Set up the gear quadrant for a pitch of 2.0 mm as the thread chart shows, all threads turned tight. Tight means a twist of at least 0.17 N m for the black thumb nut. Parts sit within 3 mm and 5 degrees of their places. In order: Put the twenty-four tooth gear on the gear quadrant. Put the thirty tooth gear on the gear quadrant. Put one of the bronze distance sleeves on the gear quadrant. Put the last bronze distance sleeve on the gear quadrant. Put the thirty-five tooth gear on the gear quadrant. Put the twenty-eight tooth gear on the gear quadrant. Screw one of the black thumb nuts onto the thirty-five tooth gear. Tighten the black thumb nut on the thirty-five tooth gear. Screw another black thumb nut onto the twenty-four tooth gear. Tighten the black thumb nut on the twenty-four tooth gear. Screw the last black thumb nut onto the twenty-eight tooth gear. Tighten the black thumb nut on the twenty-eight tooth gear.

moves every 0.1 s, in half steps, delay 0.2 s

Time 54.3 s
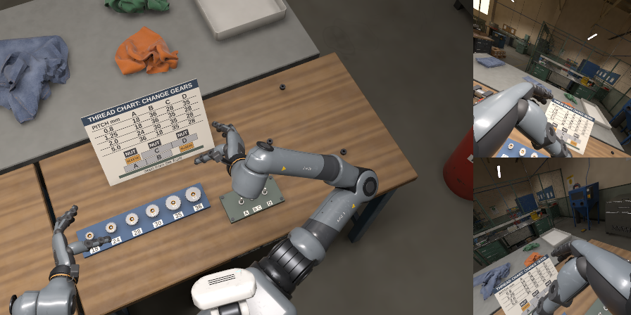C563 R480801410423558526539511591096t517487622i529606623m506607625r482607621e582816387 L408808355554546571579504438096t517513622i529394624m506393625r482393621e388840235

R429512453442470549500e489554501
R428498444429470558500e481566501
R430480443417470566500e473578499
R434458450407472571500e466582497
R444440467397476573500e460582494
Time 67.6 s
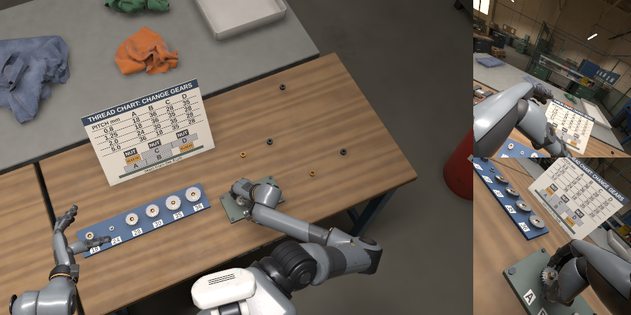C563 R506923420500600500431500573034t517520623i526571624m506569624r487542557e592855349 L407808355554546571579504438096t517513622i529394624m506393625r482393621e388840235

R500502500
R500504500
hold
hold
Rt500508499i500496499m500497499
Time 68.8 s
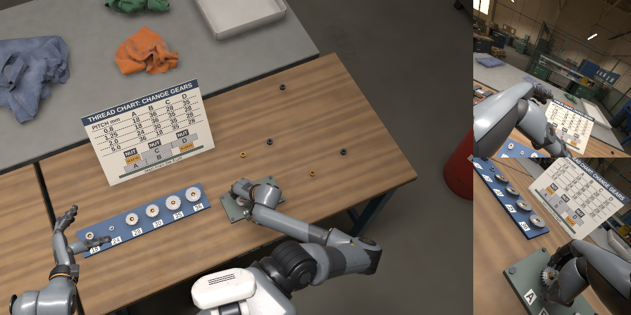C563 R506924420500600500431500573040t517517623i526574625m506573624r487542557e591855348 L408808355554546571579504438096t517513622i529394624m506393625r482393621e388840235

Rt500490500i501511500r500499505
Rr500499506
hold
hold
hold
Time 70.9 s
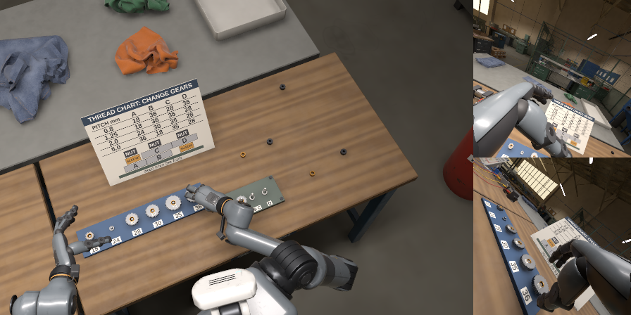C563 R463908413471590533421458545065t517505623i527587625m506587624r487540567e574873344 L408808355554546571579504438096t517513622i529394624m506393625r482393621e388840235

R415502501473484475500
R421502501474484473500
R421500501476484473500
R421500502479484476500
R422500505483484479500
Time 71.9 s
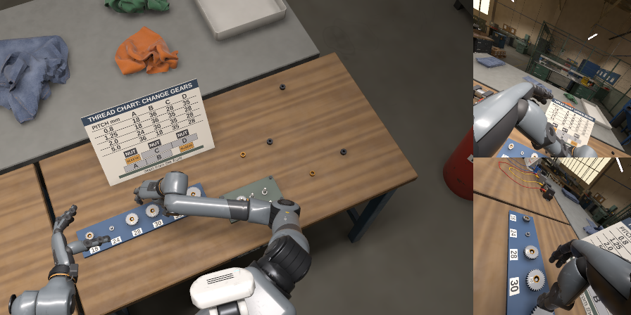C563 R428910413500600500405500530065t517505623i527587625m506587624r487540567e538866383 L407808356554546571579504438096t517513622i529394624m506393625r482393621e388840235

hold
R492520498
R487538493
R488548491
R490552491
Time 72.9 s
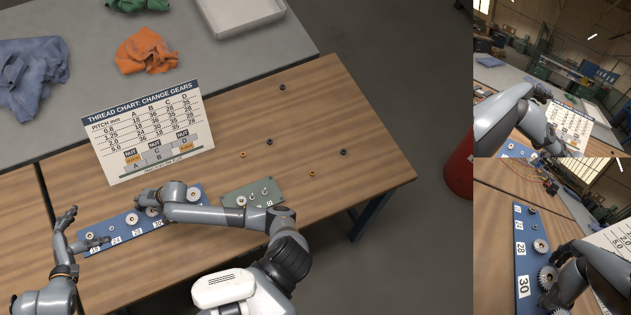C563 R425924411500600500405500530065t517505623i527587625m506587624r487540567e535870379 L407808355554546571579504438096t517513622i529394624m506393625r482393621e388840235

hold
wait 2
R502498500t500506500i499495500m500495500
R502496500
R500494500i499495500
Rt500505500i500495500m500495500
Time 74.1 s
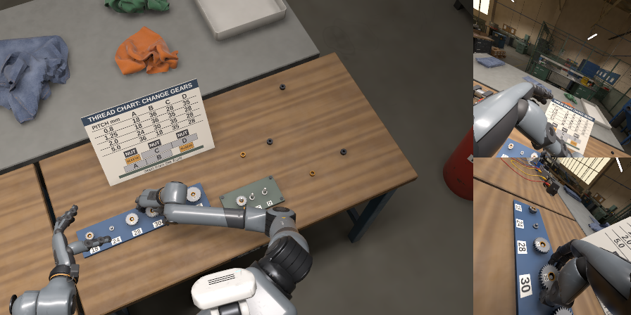C563 R425925411500600501405500530048t517513624i526578625m506577624r487540567e534870378 L407808355554546571579504438096t517513622i529394624m506393625r482393621e388840235

Rt500504500i500498500m500499500
Rt501512499i500494499m500498499r500500498
Rt501518498i499492499m500495499r500500497
hold
Rt501517497i499491498m500492498r500500497
Rr500500497
Rr500500497
Rr500500497
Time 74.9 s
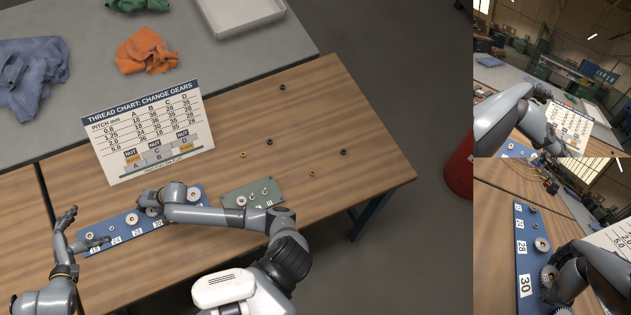C563 R425925411500600501405500530044t516516623i526577625m506576624r487540563e535870378 L407808355554546571579504438096t517513622i529394623m506393625r482393621e388840235

hold
R500498500r500501497
R500488500
R500476500
R500460500t502516498r500501499
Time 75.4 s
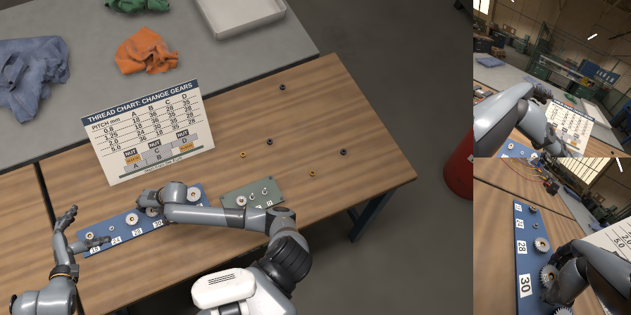C563 R425925411500600501405500530044t516516623i526577624m506576624r487541558e535870379 L407808355554546571579504438096t517513622i529394624m506393625r482393621e388840235

R508450500501502502500
R536448503508508510500
R566454507514514518500i499491499r500501499
R581462506517516523500
R581470504518516525500
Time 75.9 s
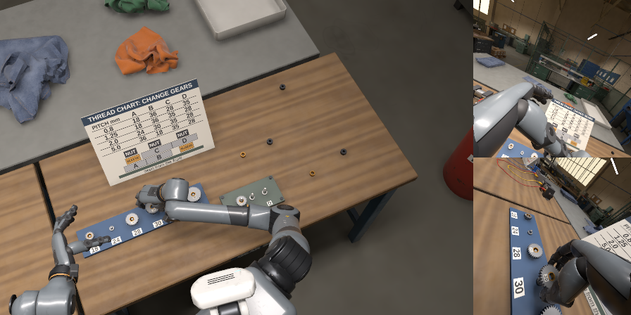C563 R428914412497600503406496532044t516516624i526577624m506576624r487542557e540869379 L407808356554545571579504438096t517513622i529394623m506393625r482393621e388840235

R580478504522514526500
R579482506523514524500
R583486507523516522500
R591488509524518521500
R598490511517520515500
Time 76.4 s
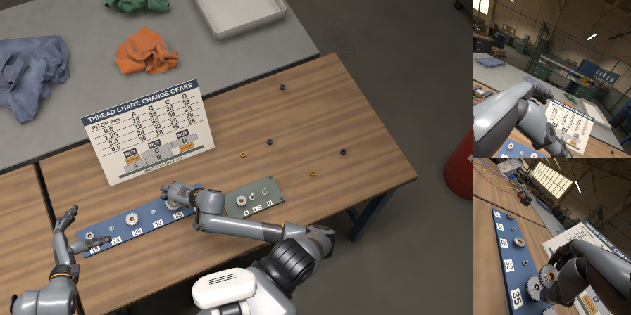C563 R449906414476594523415468542044t516516624i526577625m506576624r486543556e565872362 L408808356554545571578504438096t517513622i529394624m506393625r482393621e388840235

R602490512509520506500
R602494514499520496500
R599498517488520489500
R590502519479520484500
R582504519474518481500
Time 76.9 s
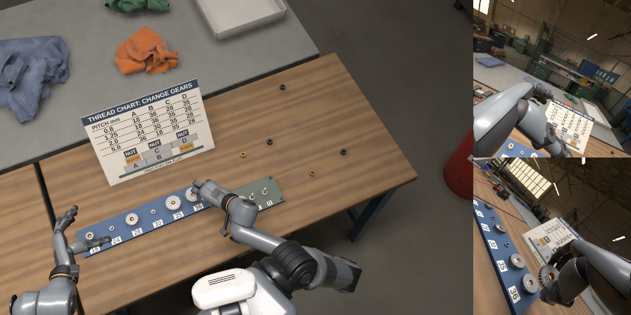C563 R478903418475589537427457554044t516516624i526576625m506576624r486543556e583867338 L408808355554545571578504438096t517513622i529394624m506393625r482393621e388840235

R578506516471518482500e544444538
R577508515471516484500
R578514516470516486500
R577518515470518486500
R573522514476518490500
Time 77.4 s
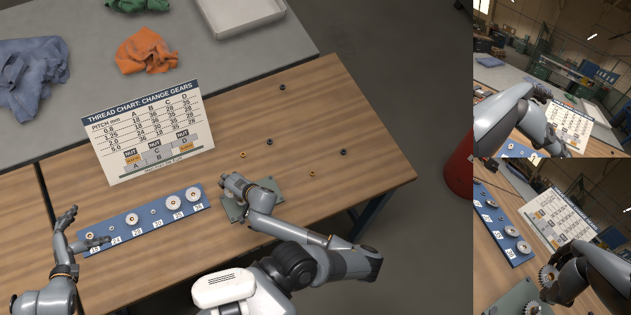C563 R499905422491598519432480571044t516516624i526577625m506576624r486543556e593855344 L407808356554546571579504438096t517513622i529394624m506393625r482393621e388840235

R561522513483514494500
R537514509490508498500
hold
hold
hold
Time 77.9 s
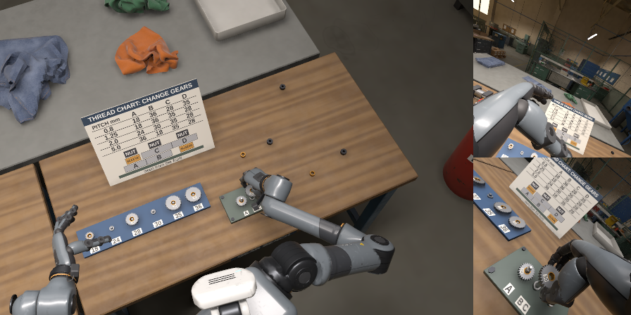C563 R516910425499600500442500581044t516516624i526577625m506576624r486543556e598846347 L408808356554546571579504438096t517513622i529394624m506393625r482393621e388840235

R499506496500490498500
R499514496500484498500
R500516498500488498500
R500514500
R498514500
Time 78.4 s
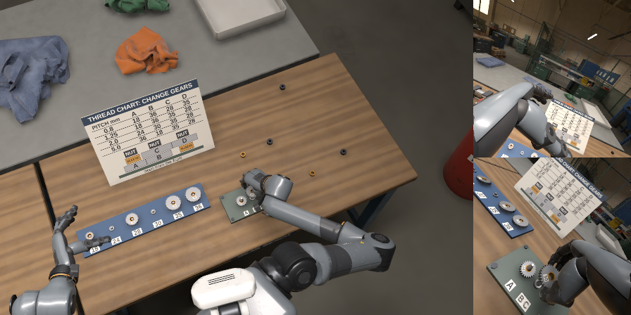C563 R516913424501600500436500577044t516516624i526577625m506576624r486543556e598844349 L407808355554546571579504438096t517513622i529394624m506393625r482393621e388840235

R499518498
R500522498
R502526500t503517497
R502528500
R500526498
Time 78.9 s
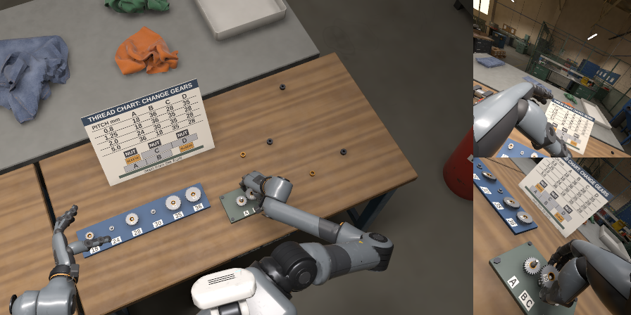C563 R515917424501600500435501576044t516516624i526577625m506576624r486543556e597847349 L407808355554546571579504438096t517513622i529394623m506393625r482393621e388840235

R500520498
R500514500
hold
R500502498
hold
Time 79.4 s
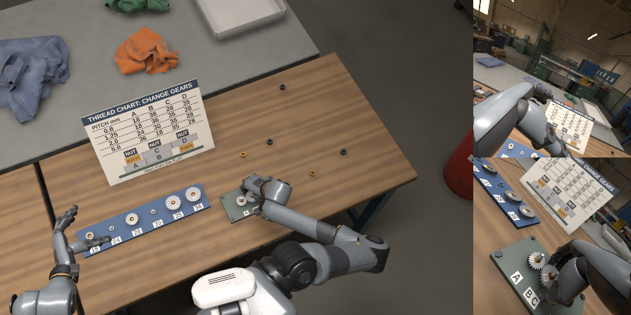C563 R516924425501600500435501576044t518516624i526577625m506576624r486543556e595850348 L407808356554546571579504438096t517513622i529394624m506393625r482393621e388840235

hold
Rt501512498i499493499m500495499
Rt500504500i500498500m500498500
Rt500499500i500501500m500501500
R500500500t500499500i500501500m500501500
Rt500498500i500502500m500502500
Rt500498500i500502500m500502500
Rt500494500i501506500m500506500r500499502
Rt500495500i500505500r500499505
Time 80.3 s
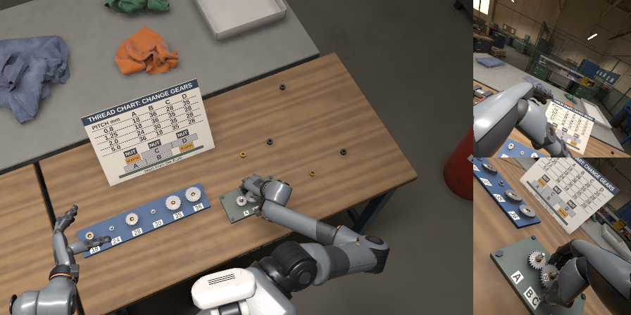C563 R516924424501600500435501576049t517514624i527580625m506579624r486543556e595850348 L407808355554546571579504438096t517513622i529394624m506393625r482393621e388840235

Rt500497500i500503500r500498506
Rr500498506
Rr500499505
Rr500500504
R500496500
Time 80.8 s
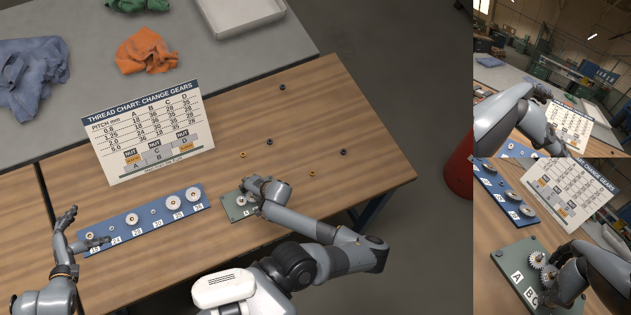C563 R516924424501600500435501576058t517509624i527584625m506584624r487540564e595850348 L407808355554546571579504438096t517513622i529394624m506393625r482393621e388840235

R500480500
R500462500
R502440500502502500500
R508428500504506501500
R534442511512514503500
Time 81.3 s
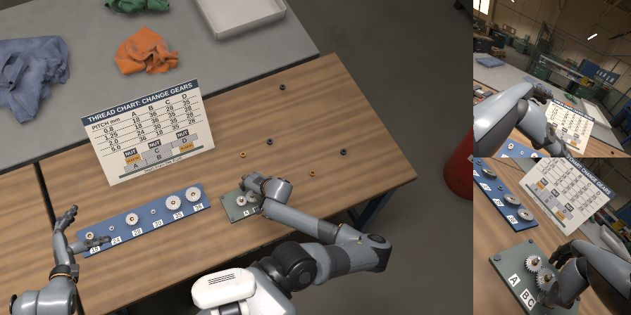C563 R516916425501600501436500577058t517509624i527584625m506584624r487540566e597846348 L407808356554546571579504438096t517513622i529394624m506393625r482393621e388840235

R561466522520520503500
R570484524526524505500
R570492524528524503500
R574498525527524501500
R581500529523524500500
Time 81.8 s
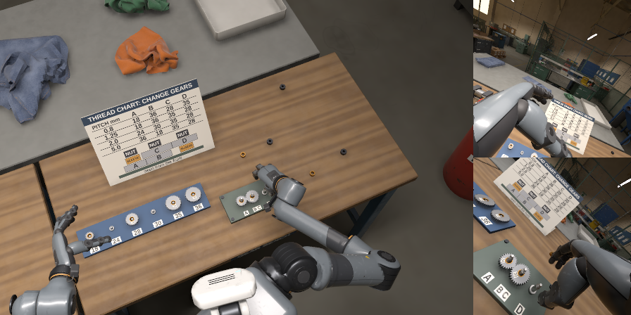C563 R528906429499599516449486585058t517509624i527584625m506584624r487540566e599846336 L408808355554546571578504438096t517513622i529394623m506393625r482393621e388840235

R588502535513526499500
R591504538502528500500e496504493
R587506539489526503500
R584506536476524504500
R580506533472522505500
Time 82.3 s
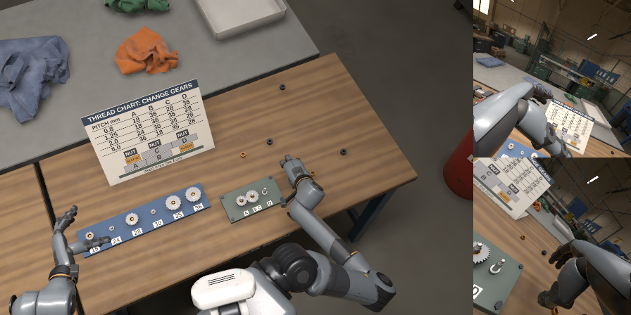C563 R551906438504596527470476592058t517509624i527584625m506584624r487540566e596853323 L407808355554545571579504438096t517513622i529394623m506393625r482393621e388840235

R578506532472520505500
R573506529476518504500
R562506522483514504500
R536504511491508502500
R513500505
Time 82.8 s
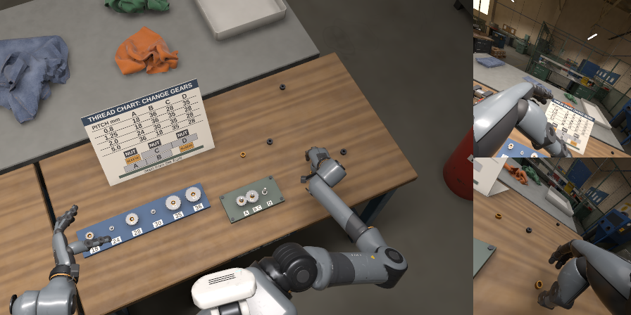C563 R572909446501600503489497599058t517509624i527584625m506584624r487540566e602841337 L407808355554546571579504438096t517513622i529394623m506393625r482393621e388840235

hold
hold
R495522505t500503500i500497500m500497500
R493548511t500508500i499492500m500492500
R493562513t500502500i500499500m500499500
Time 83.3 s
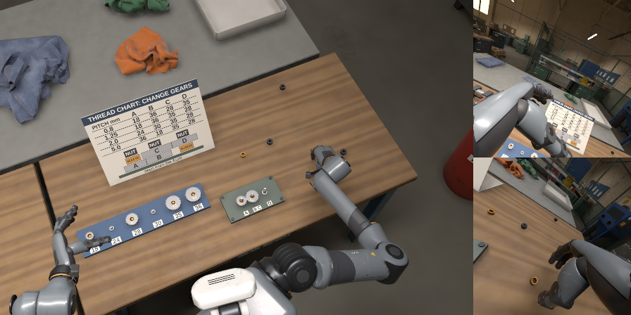C563 R575911448501600500491500600057t517510624i527584625m506583624r487540566e602840340 L407808355554545571579504438096t517513622i529394624m506393625r482393621e388840235

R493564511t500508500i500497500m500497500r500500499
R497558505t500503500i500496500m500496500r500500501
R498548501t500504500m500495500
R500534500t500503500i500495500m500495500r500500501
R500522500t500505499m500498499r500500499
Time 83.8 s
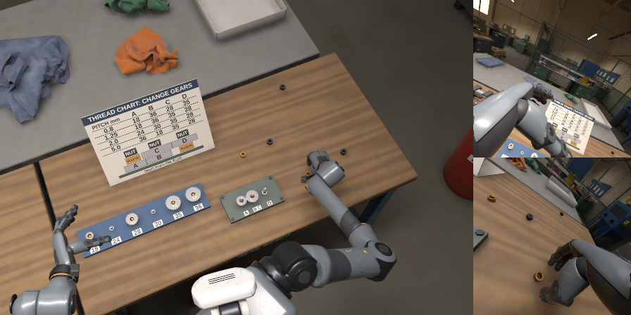C563 R573925450501600500491500600043t517517624i526577625m506577624r487540566e598848343 L407808356554546571579504438096t517513622i529394624m506393625r482393621e388840235

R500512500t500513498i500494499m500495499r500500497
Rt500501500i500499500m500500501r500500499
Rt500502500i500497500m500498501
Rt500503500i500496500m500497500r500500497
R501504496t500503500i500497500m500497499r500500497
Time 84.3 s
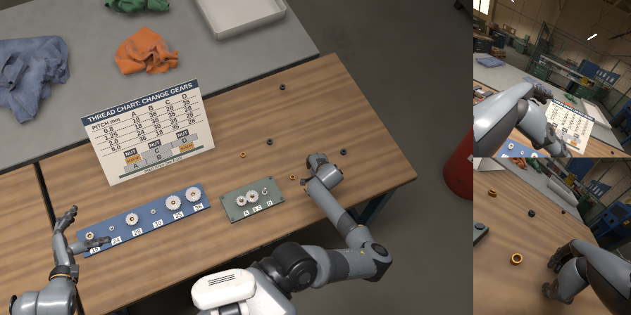C563 R573929450501600501491499600031t517525623i526572625m506573625r487540565e596851343 L407808355554545571579504438096t517513622i529394623m506393625r482393621e388840235

R501490496t500501500i500499500m500499500r500500498
R501470496t500496500i500502500m500503500r500500502
R494442499500496502500t500493501i500504500m500504501r500500504
R483428496500492502500m500504500e527450501
R455434489500488500500t500496500e522456502
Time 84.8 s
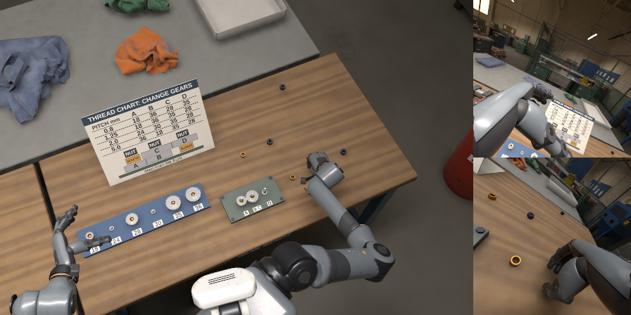C563 R573923450500600501490500599033t517523623i526572625m506572624r487540565e598847342 L408808356554546571579504438096t517513622i529394624m506393625r482393621e388840235

R430450482498484500500t500498500m500501500e512476501
R429466478498486500500e504490499
R442480477500488500500
R467492485
hold
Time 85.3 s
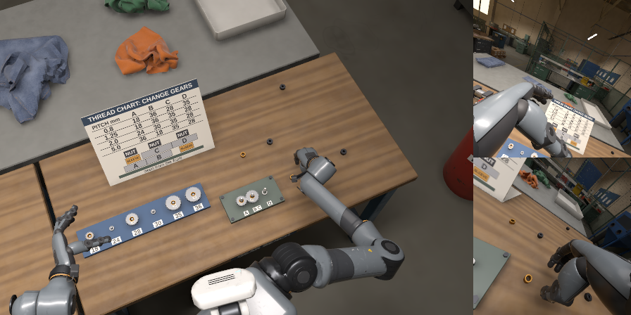C563 R559910446501600500479500598039t517519624i526574625m506574625r487540567e601841342 L407808355554546571579504438096t517513622i529394624m506393625r482393621e388840235

R500500500
hold
R500504500t500501500
R495522503t500505500i500498500m500498500r500500499
R490542506t500501500i500499500m500499500r500500501
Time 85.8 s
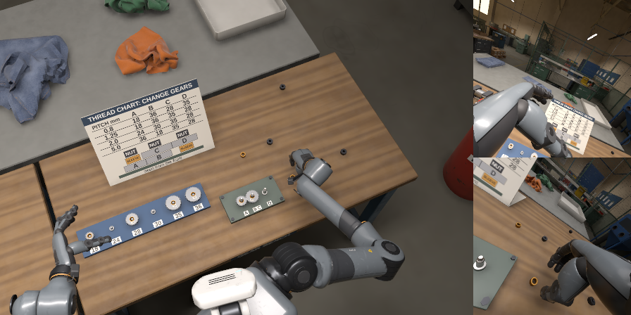C563 R556910444500600500477500597039t517519624i526574625m506574625r487540567e601841342 L408808355554546571579504438096t517513622i529394624m506393625r482393621e388840235

R490558508m500499500r500500501
R490564508
R495558505
R498544500r500500499
R500532498
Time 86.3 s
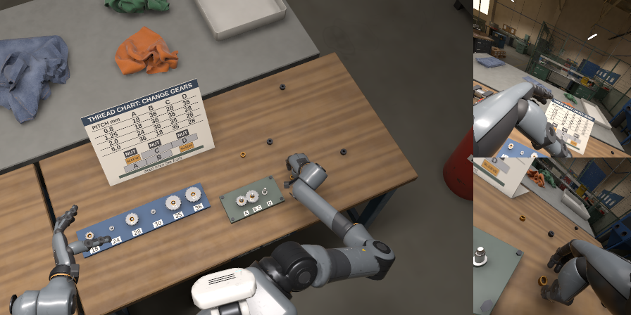C563 R554923446500600500477500597036t517520624i526573625m506573625r487540567e597848344 L408808356554546571579504438096t517513622i529394624m506393625r482393621e388840235

R500522498
hold
R500508498
R502508500t501500500
hold
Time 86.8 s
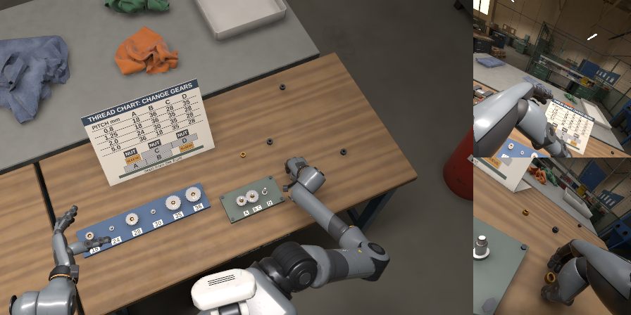C563 R554929446500600501477500597036t516520623i526573625m506573625r487540566e595852344 L407808355554545571579504438096t517513622i529394624m506393625r482393621e388840235

Rt501503500i500498500m500497500
R502506499t501505500i500496500m500495500
R502504499m500495500
Rt501505500i500495500m500495500
Rt501505500i500495500m500495500
Rt500505500i500495500m500495500
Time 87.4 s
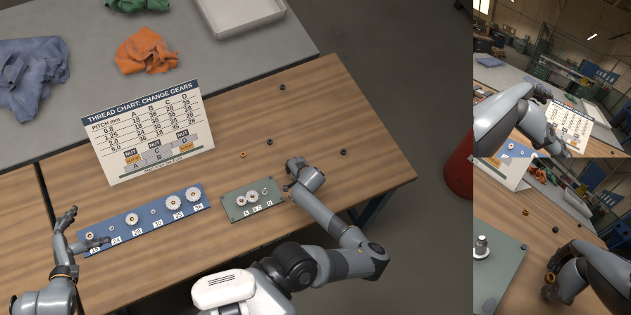C563 R554929446500600500477500597031t516522624i526569625m506568625r487540566e595852344 L407808355554545571579504438096t517513622i529394624m506393625r482393621e388840235

Rt500506500i500495500m500495500
Rt500506500i500495500m500495500
Rt501507500i500495500m500495500
R502504500t501508499i500495500m500495500
Rt501509499i500495500m500495500
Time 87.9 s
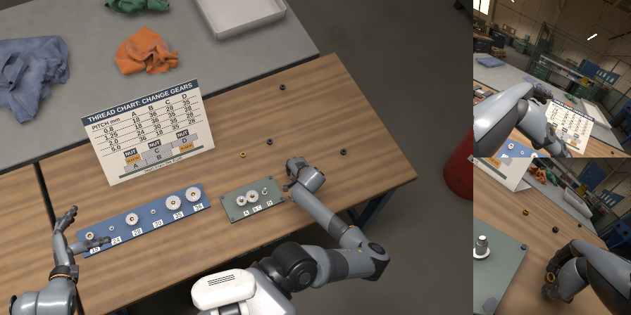C563 R554929446500600500477500597020t516524624i525562625m506561625r487540566e595852344 L407808355554545571579504438096t517513622i529394624m506393625r482393621e388840235

Rt500508499i500495500m500495500
Rt500505499i500499499m500499499
Rt501510497i500497498m500497498r500500499
Rt502515496i500495498m500495497r500500497
Rt502516496i499494498m500494497
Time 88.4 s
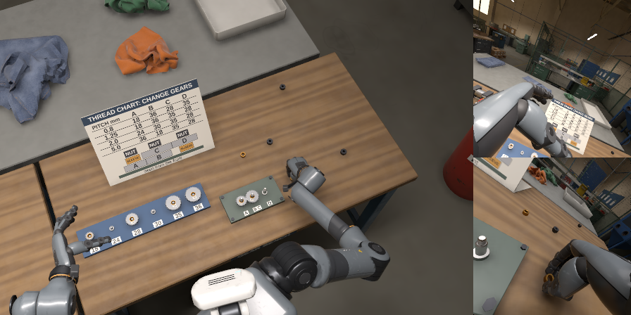C563 R554928446500600500477500597014t516528624i524558625m506557625r487540566e595852344 L407808355554545571579504438096t517513622i529394624m506393625r482393621e388840235

Ri499493498m500493497r500500497
Rr500500497
Ri499492497
R502502500r500500497
R500494500
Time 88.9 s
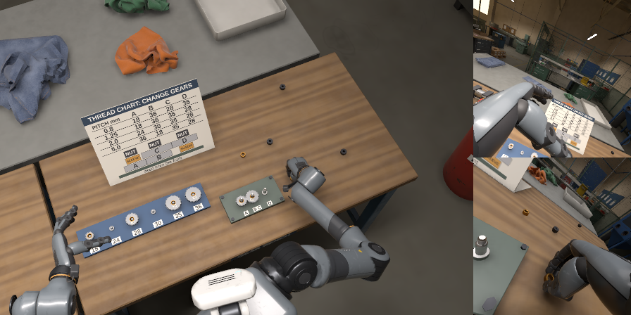C563 R554929446500600500477500597012t517529624i524558625m506557625r487540562e595852344 L407808355554545571579504438096t517513622i529394624m506393625r482393621e388840235

R500482500r500501497
R500468500
R497456497500498500500
R487444486500492500500r500501498
R472438474500484500500
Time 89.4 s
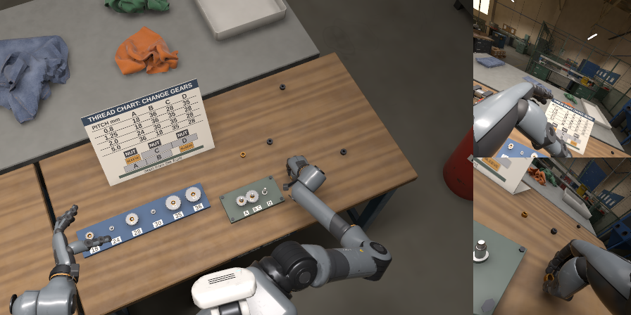C563 R554924446500600500477500597011t517529624i524558624m506556625r487541558e597849344 L408808356554546571579504438096t517513622i529394624m506393625r482393621e388840235

R450450460498480500500e522460495
R431464454498478500500e513474497
R420480451500478500500e504490501
R419490454500478500500
R428498465500480502500
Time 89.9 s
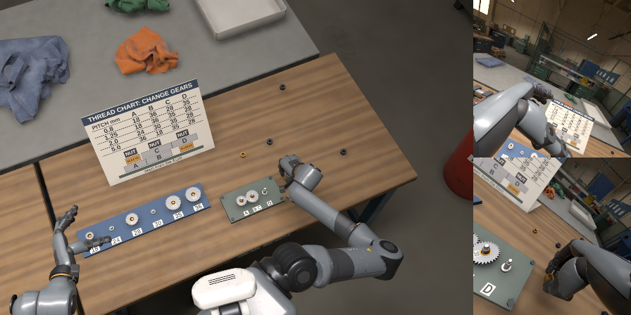C563 R542911437501600501462500592011t517529624i524558624m506556625r487542556e601841342 L408808355554546571579504438096t517513622i529394624m506393625r482393621e388840235

R442500475498484501500
R467502485
hold
hold
hold
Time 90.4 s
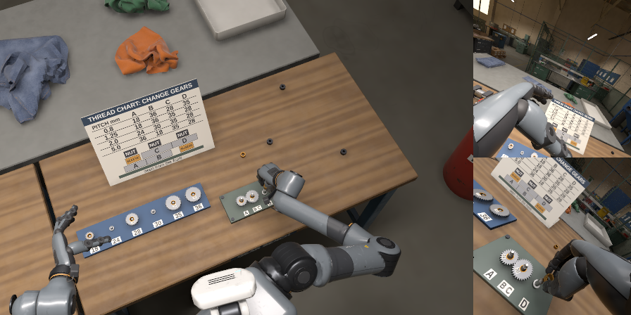C563 R527911430501600500450500587011t517529624i524558624m506556625r487542556e600843345 L407808355554546571579504438096t517513622i529394623m506393625r482393621e388840235

hold
hold
R502500500
hold
hold
hold
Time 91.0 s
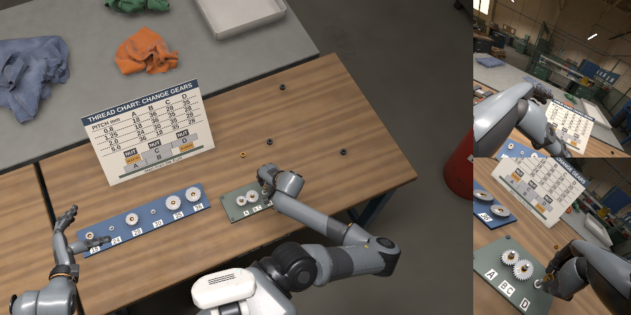C563 R527911429500600500450500587011t517529624i524558624m506556625r487542556e600843345 L407808355554546571579504438096t517513622i529394624m506393625r482393621e388840235

R498506501
R495514505
R497514505
R500512502
R500514498
R500518498502500500500
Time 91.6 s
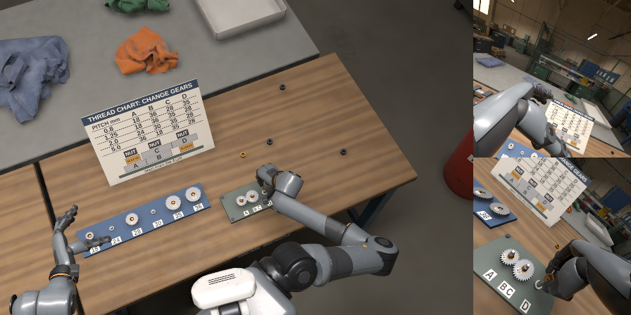C563 R527913430500600500450500587011t517529624i524558624m506556625r487542556e599844345 L407808356554546571579504438096t517513622i529394624m506393625r482393621e388840235

R500524500
R500528500
R500526502
R500524500
R500522500
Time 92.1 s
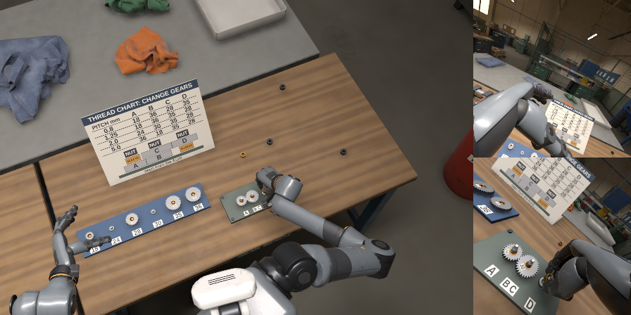C563 R527920430500600500450500587011t517529624i524557624m506556624r487542556e597848344 L407808355554546571579504438096t517513622i529394624m506393625r482393621e388840235

R501516502
R500508500
R500504500i500494498r500501500
hold
hold
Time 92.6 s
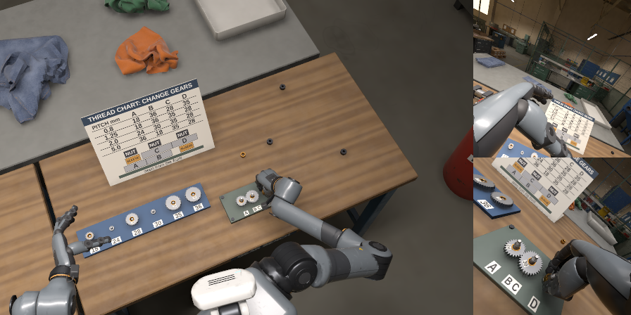C563 R527923430500600501450500587011t517529624i524557624m506556624r486543556e596850344 L407808355554545571579504438096t517513622i529394624m506393625r482393621e388840235

Rt500508498i500497499m500497499
Rt500501500i500499500m500499500r500499500
Rt500499500i500501500m500501500
R502504500t500499500i500502500m500502500
Rt500498500i500503500m500503500
Rt500498500i500503500m500503500
Rt500493499i501509500m500511500r500499504
Rt500492499i501512500m500514500r500498506
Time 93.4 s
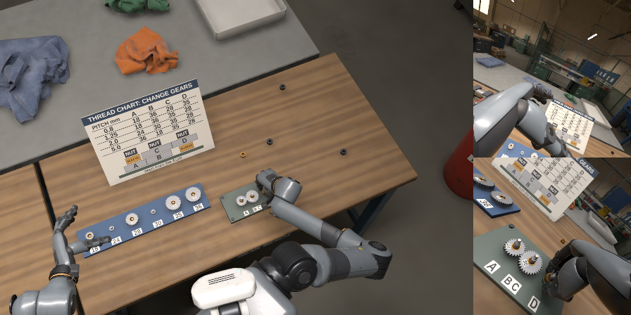C563 R527923430500600500450500587016t517526624i525560624m506558625r487542556e596850344 L407808355554546571579504438096t517513622i529394623m506393625r482393621e388840235

Rt500496499r500499508
hold
Rt500501500i500502500r500500504
hold
hold
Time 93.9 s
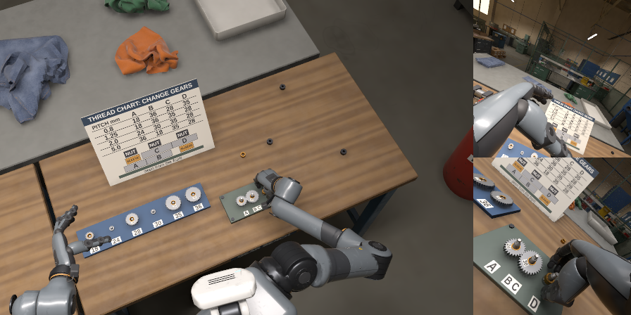C563 R527923430500600500450500587036t517520623i526572624m506573625r487541565e596850344 L407808355554546571579504438096t517513622i529394624m506393625r482393621e388840235

Rr500500501
R500488500
R500472500
R498448501
R499424504502498499500
R490426524506496500500
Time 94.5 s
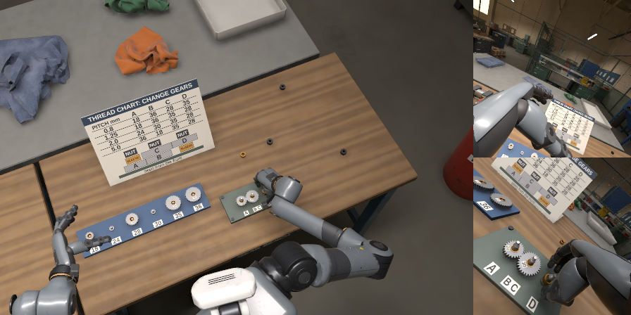C563 R527919430500600500450500587036t517520623i526573624m506573625r487540567e598847344 L407808355554546571579504438096t517513622i529394624m506393625r482393621e388840235

R475448558508494502500
R464474586508492502500
R458496599504490499500
R458510601500490500500
R460514599498492500500
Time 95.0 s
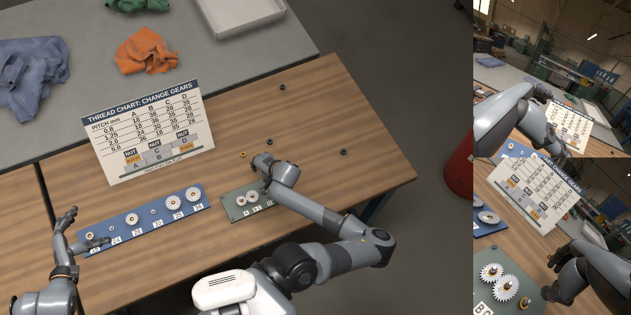C563 R521905444499600506446495584036t517520623i526573624m506573625r487540567e595844359 L408808355554545571579504438096t517513622i529394624m506393625r482393621e388840235

R465516590496494499500
R471516579492494498500
R480512553492496498500
R492506525
hold
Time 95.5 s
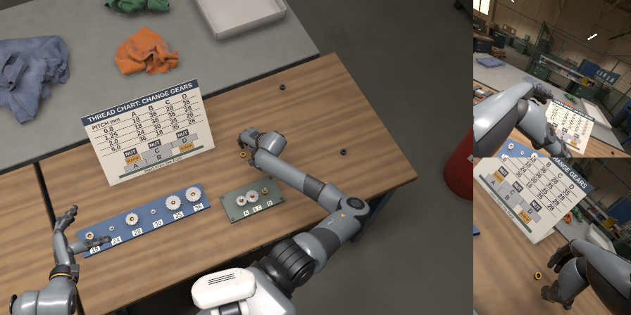C563 R511909468500600501440500580036t517520623i526573624m506573625r487540567e580844380 L407808355553546571579504438096t517513622i529394624m506393625r482393621e388840235

hold
hold
hold
hold
R498500501
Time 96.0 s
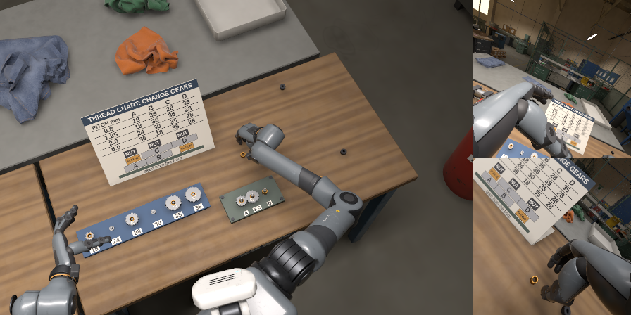C563 R511910469501600500440500580036t517520623i526573624m506573625r487540567e579844380 L408808355554546571579504438096t517513622i529394624m506393625r482393621e388840235

R498500500
hold
hold
hold
R493522502
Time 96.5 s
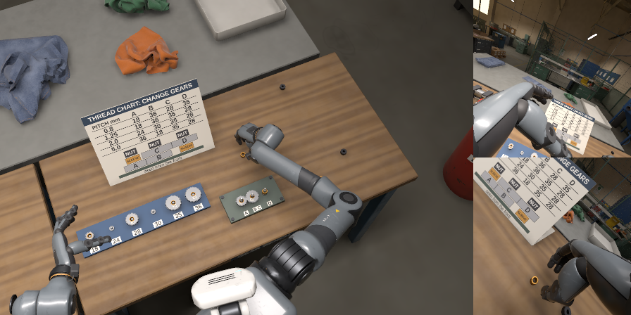C563 R510910469501600500440500580036t517520623i526573624m506573625r487540567e579845380 L408808355554546571579504438096t517513622i529394624m506393625r482393621e388840235

R486544505
R486560507
R488562507
R493558502
R498546500
